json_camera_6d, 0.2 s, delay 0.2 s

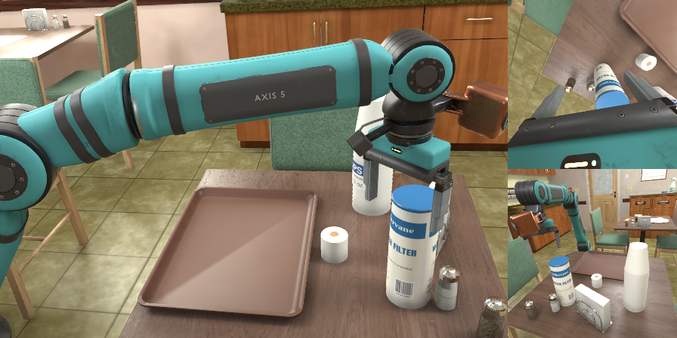R 228 58 777, 7 87 48, -62 -34 71, 110. Camera 1438, -8 -87 -49
{"arm": {"position": [0.228, 0.058, 0.777], "rotation": [-0.781, 0.353, -0.515, -0.620, -0.340, 0.707], "gripper": 0.110}}

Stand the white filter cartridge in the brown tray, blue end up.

{"arm": {"position": [0.258, 0.042, 0.823], "rotation": [-0.781, 0.354, -0.514, -0.620, -0.339, 0.708], "gripper": 0.110}}
